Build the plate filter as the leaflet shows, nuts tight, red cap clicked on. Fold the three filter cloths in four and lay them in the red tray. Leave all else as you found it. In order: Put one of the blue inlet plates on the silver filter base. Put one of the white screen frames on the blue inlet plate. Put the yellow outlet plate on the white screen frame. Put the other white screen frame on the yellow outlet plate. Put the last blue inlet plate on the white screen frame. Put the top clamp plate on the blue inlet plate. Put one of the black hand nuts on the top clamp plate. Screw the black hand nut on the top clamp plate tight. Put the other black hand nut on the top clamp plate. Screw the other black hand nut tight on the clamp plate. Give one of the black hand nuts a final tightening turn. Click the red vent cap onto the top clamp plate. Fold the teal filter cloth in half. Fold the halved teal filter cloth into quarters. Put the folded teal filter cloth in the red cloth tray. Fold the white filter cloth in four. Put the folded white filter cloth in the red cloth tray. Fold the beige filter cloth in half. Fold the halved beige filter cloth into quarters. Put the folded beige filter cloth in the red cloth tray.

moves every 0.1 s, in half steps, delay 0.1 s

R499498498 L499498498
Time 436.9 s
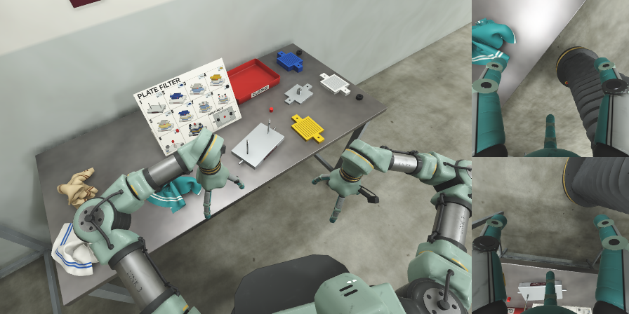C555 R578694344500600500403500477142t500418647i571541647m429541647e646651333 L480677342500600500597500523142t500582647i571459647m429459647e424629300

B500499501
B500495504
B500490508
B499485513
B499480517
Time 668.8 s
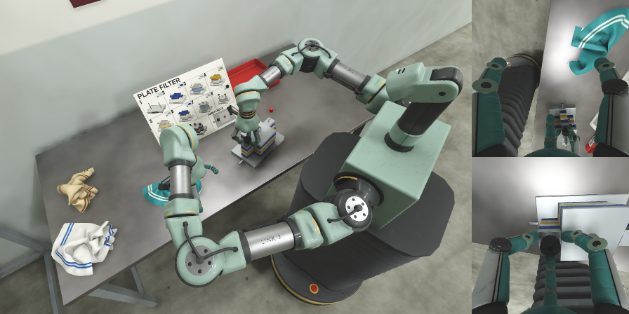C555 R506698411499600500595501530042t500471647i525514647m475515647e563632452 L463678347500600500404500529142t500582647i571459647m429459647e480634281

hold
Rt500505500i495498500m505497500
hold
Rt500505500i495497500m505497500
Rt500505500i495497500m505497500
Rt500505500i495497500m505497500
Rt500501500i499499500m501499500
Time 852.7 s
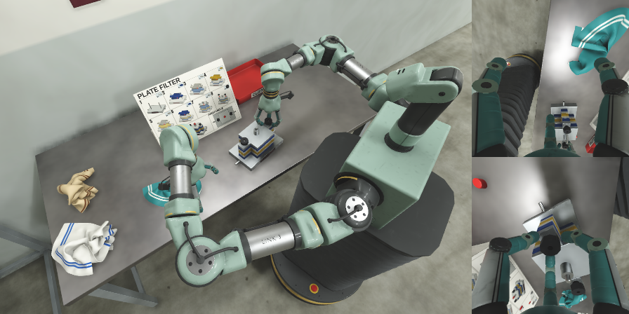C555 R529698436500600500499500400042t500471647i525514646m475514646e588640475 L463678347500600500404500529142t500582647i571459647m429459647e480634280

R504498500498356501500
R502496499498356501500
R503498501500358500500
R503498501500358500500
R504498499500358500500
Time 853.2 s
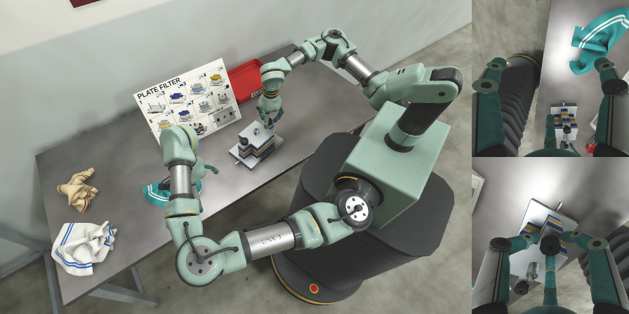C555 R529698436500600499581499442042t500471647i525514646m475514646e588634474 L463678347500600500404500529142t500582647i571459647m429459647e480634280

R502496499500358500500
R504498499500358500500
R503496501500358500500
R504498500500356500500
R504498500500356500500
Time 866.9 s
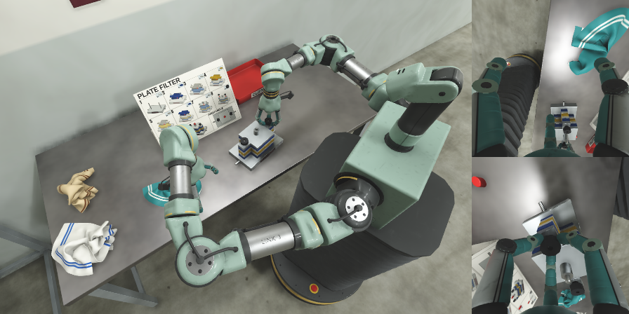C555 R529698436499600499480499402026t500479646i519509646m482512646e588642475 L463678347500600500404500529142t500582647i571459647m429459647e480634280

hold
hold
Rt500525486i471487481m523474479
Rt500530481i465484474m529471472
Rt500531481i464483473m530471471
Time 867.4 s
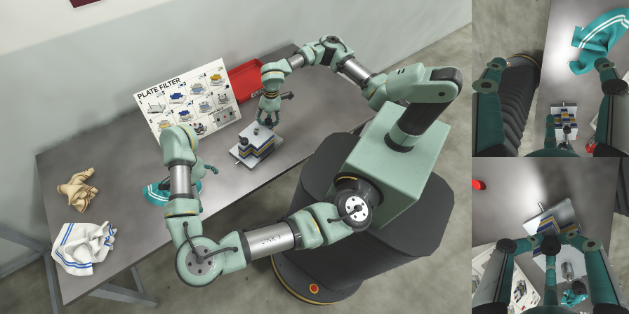C555 R529699436499600499479499402026t500480646i519510646m482511646e588642475 L463678347500600500404500529142t500582647i571459647m429459647e480634280

hold
hold
R504496500500510500500
R504496500500518500500
R503496501500526500500
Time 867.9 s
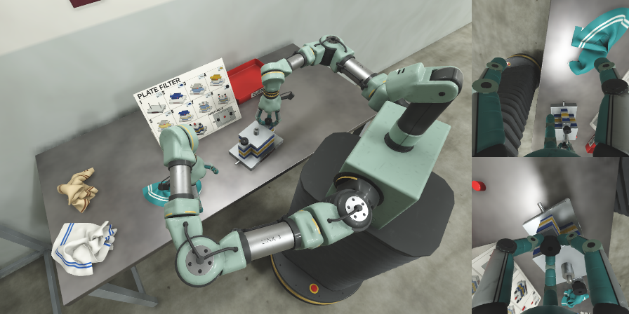C555 R529699436499600499475499403026t500480646i517511645m481510646e588643475 L463678347500600500404500529142t500582647i571459647m429459647e480634280

R503496501500526500500
R503494501500520500500
hold
hold
hold
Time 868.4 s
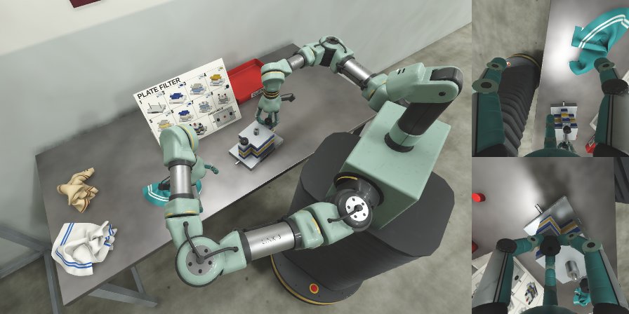C555 R529699436500600499464499407026t500480646i517511645m481510646e588643475 L463678347500600500404500529142t500582647i571459647m429459647e480634280

hold
R503496503500510500500
R503496501500518500500
R503496501500526500500
R503494501500526500500i467480474
R503494503500520500500
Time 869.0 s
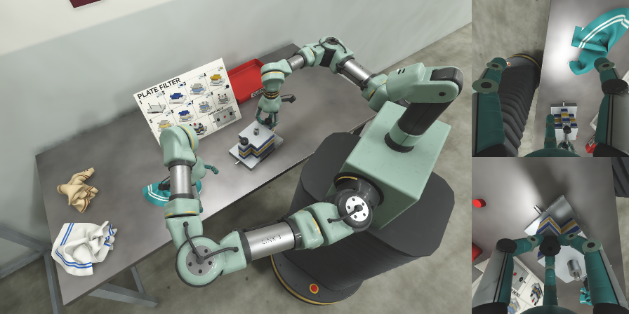C555 R529699436500600499456499410026t500480646i517511645m481510646e588644475 L463678347500600500404500529142t500582647i571459647m429459647e480634280

hold
hold
hold
hold
R504496500500510500500
R504496500500518500500
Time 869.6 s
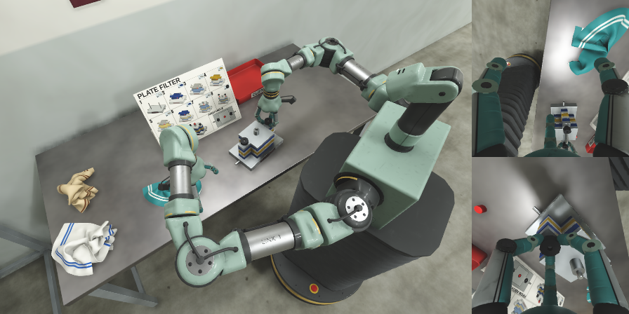C555 R529699436500600499451499413026t500479646i517510645m481510646e588644475 L463678347500600500404500529142t500582647i571459647m429459647e480634280

R504496500500526500500
R504494500500526500500
R504494500500520500500
hold
hold
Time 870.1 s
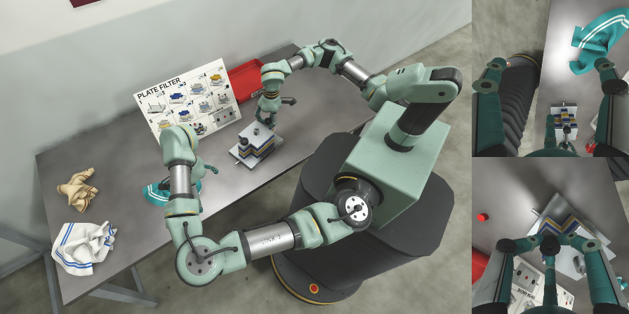C555 R529699436500600500439499421026t500479646i517510645m481510646e588645475 L463678347500600500404500529142t500582647i571459647m429459647e480634280

hold
hold
R504496500500510500500
R504496500500520500500
R504496500500526500500
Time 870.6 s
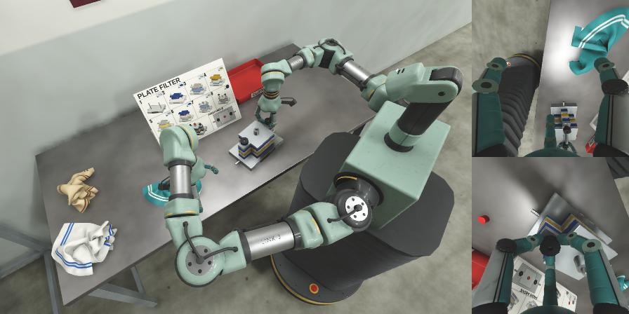C555 R529699436500600500436499423026t500479646i517510645m482510646e588646475 L463678347500600500404500529142t500582647i571459647m429459647e480634280

R504496500500528500500
hold
R504494500500514500500
hold
hold
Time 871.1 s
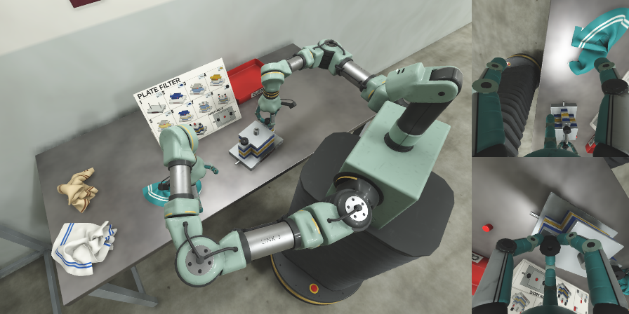C555 R529699436500600500427500431026t500479646i518510645m482511646e587646475 L463678347500600500404500529142t500582647i571459647m429459647e480634280

hold
R504496500500510500500
R504496500501518502500
R504494500500526500500
R504494500500526500500
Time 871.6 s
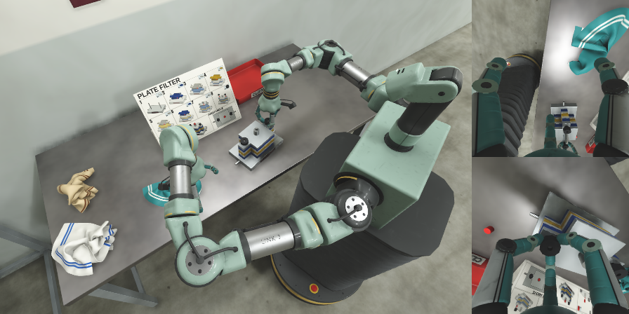C555 R529699436499600500423500436026t500479646i518510645m482511646e587647475 L463678347500600500404500529142t500582647i571459647m429459647e480634280

R504496500500522500500
hold
hold
hold
hold
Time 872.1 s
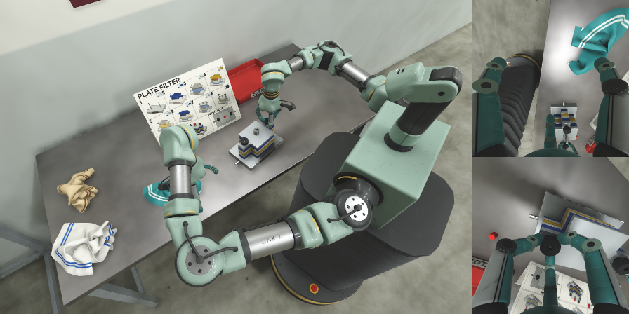C555 R529699436499600500418500443026t500479646i519509646m482510646e587647475 L463678347500600500404500529142t500582647i571459647m429459647e480634280

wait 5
Rt500525486i471486481m528476477
Rt500510496i488494495m511490494
Rt500499500i501500500m499500500
Rt500498500i501501500m498500500
Rt500497500i502501500m497500500
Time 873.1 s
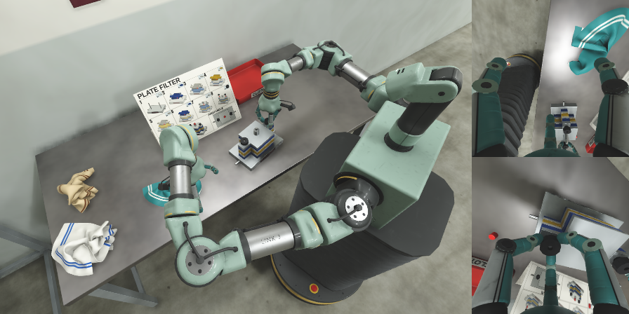C555 R529698436499600500417500444029t500478646i520510646m481512646e587647475 L463678347500600500404500529142t500582647i571459647m429459647e480634280

Rt500497500i503502500m497500500
Rt500495500i504503500m495501500
Rm495502500
Rm497501500
Ri501502500
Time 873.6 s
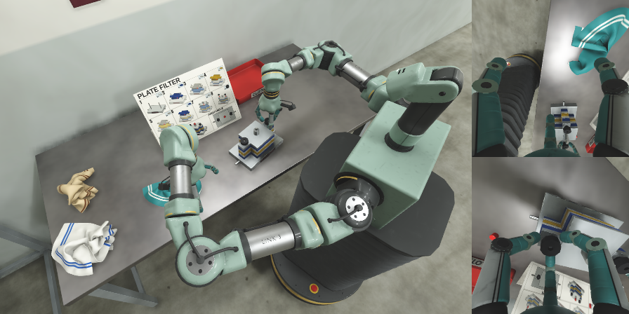C555 R529698436499600500417500444039t500472646i524513646m476514646e587647475 L463678347500600500404500529142t500582647i571459647m429459647e480634280

hold
R502496499
R502494499500494500500
R503494501499462498500
R504496500499420498500
R504498500500386500500
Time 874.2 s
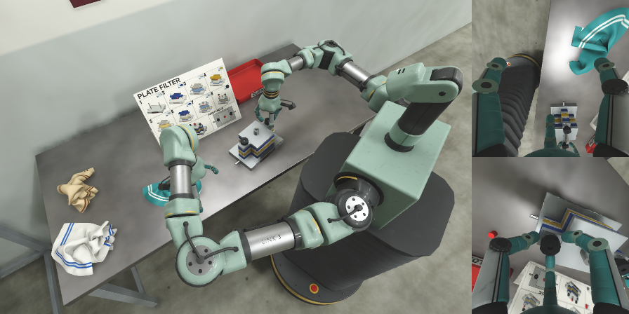C555 R529698436500600500427500432042t500472646i525515646m475514646e587646475 L463678347500600500404500529142t500582647i571459647m429459647e480634280

R504498499500368500500
R504498499500362500500
R503496501500360500500
R503496501500360500500
R503496501500360500500
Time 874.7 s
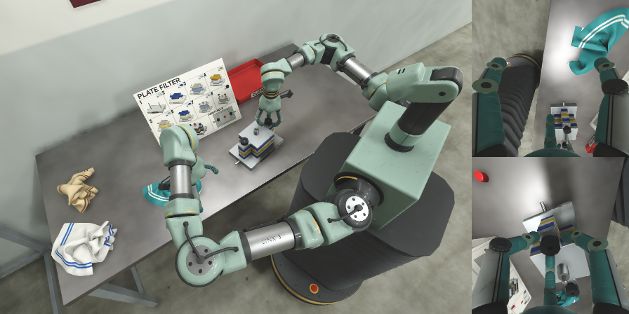C555 R529698436500600500508500400042t500472646i525515646m475514646e588639475 L463678347500600500404500529142t500582647i571459647m429459647e480634280

R504498500500360500500
R504498499500360500500
R504498499500360500500
R502498499500360500500
R503498501500360500500
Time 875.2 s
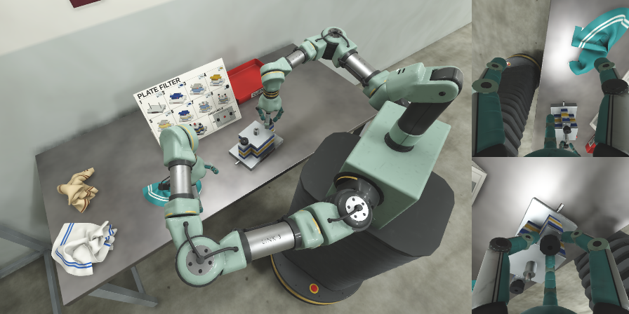C555 R529698436500600500585500448042t500472646i525515646m475514646e588634474 L463678347500600500404500529142t500582647i571459647m429459647e480634280

R503496501500360500500
R503496501500358500500
R504496500500358500500
R504498499500358500500
R504498500500364500500
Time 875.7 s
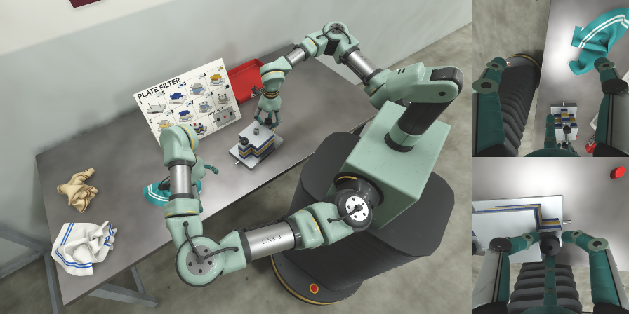C555 R529698436500600500592500539042t500472646i525515646m475514646e588629473 L463678347500600500404500529142t500582647i571459647m429459647e480634280

R504498499500398500500
R503498501500440500500
hold
hold
hold
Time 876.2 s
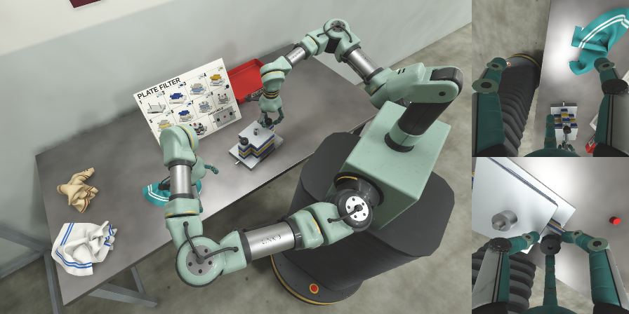C555 R529698436500600500566500575042t500472646i525515646m475514646e588627472 L463678347500600500404500529142t500582647i571459647m429459647e480634280

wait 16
Rt500504500i496498500m504498500
hold
Rt500504500i496498500m504498500
Rt500504500i496497500m504498500
Rt500504500m504498500
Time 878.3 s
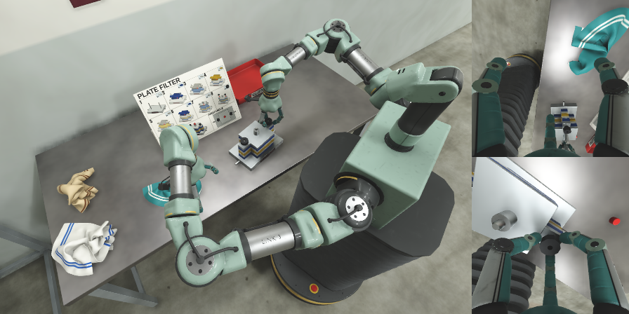C555 R529698436500600500566500575033t500476646i521512646m479512646e588627472 L463678347500600500404500529142t500582647i571459647m429459647e480634280

Rt500504500i496497500m504498500
Rt500499500i501500500m502499500
Rt500512495i484490492m516491492
Rt500524487i470483480m529483480
Rt500528484i467481475m532481476
Rt500522488i473484482m526485482
R504496499i475483483m526485483
